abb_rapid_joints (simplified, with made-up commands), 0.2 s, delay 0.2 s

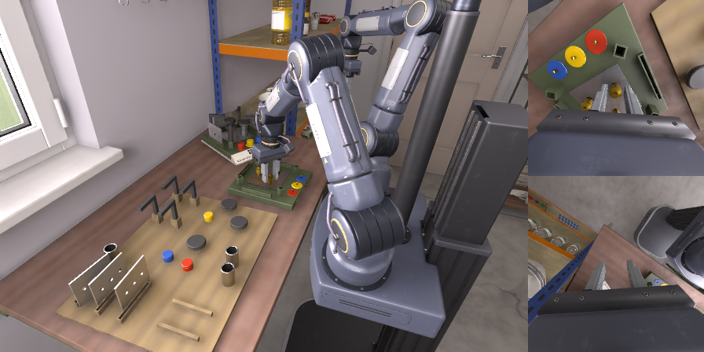R joints 46 -17 -5 101 -14 80 -85, 191 -484 1113, 0 0 -100, -58 82 0, 40. L joints -54 51 -9 93 -8 51 13, 357 -125 918, 0 0 -100, 66 75 0, 30. Torso joints 514. Base. Camera 112 713 1482, 26 -80 -54, -95 -31 2
T_ROB_R: MoveAbsJ [45.9,-16.6,-4.9,101.2,-14.1,79.8,-85.4], v10, fine, tool0;
T_ROB_R: g_MoveTo 39.9;
T_ROB_L: MoveAbsJ [-54.2,51.3,-8.6,93.2,-8.4,51.5,12.7], v10, fine, tool0;
T_ROB_L: g_MoveTo 29.5;
Set_torso [513.8];
Set_base [0.0,0.0,0.0];

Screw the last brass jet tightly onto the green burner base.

T_ROB_R: MoveAbsJ [45.9,-16.6,-4.9,101.3,-14.1,79.7,-85.4], v10, fine, tool0;
T_ROB_L: MoveAbsJ [-63.9,53.0,-22.6,93.9,5.8,50.4,53.9], v300, fine, tool0;
Set_base [0.1,0.0,0.0];
